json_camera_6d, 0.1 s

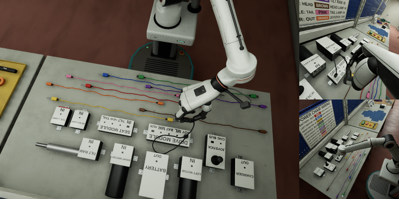R 171 88 778, 1 63 78, -99 10 -6, 4, tips 24 48 154, 26 83 157, 9 64 89, -15 60 80, -31 60 72. Base. Camera 1790, 1 -37 -93
{"arm": {"position": [0.171, 0.088, 0.778], "rotation": [0.120, 0.769, -0.628, -0.993, 0.101, -0.065], "gripper": 0.004, "thumb": [0.024, 0.048, 0.154], "index": [0.026, 0.083, 0.157], "middle": [0.009, 0.064, 0.089], "ring": [-0.015, 0.060, 0.080], "little": [-0.031, 0.060, 0.072]}, "base": [0.000, 0.000, 0.000]}

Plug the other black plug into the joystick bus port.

{"arm": {"position": [0.207, 0.106, 0.780], "rotation": [0.010, 0.702, -0.712, -1.000, -0.005, -0.018], "gripper": 0.000, "thumb": [0.026, 0.065, 0.147], "index": [0.029, 0.067, 0.148], "middle": [0.009, 0.064, 0.090], "ring": [-0.015, 0.061, 0.080], "little": [-0.030, 0.059, 0.073]}, "base": [0.000, 0.000, 0.000]}
